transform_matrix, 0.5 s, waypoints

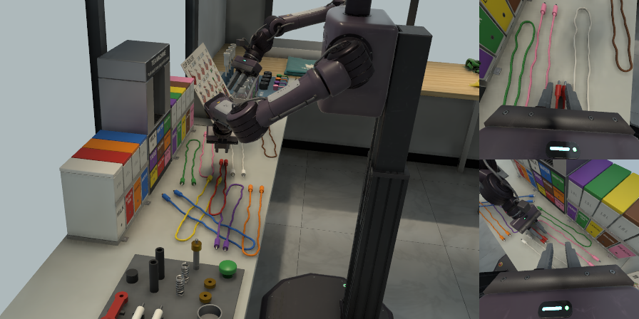R 441 -301 1025, 43 51 -75, 77 -64 0, 24. L 453 -156 835, 9 -56 -82, -99 -16 0, 24. Base. Camera 200 1526 1620, 10 -89 -44, -99 -13 5
right matrix: 0.479 0.766 0.429 0.441 0.571 -0.643 0.511 -0.301 0.667 0.001 -0.745 1.025; gripper: 0.024
left matrix: 0.128 -0.988 0.091 0.453 -0.811 -0.157 -0.564 -0.156 0.571 -0.002 -0.821 0.835; gripper: 0.024
base: 0.000 0.000 0.000

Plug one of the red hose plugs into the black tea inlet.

right matrix: 0.478 0.766 0.429 0.441 0.571 -0.643 0.511 -0.301 0.667 0.001 -0.745 1.025
left matrix: 0.121 -0.989 0.086 0.452 -0.812 -0.149 -0.564 -0.149 0.571 -0.002 -0.821 0.829; gripper: 0.011
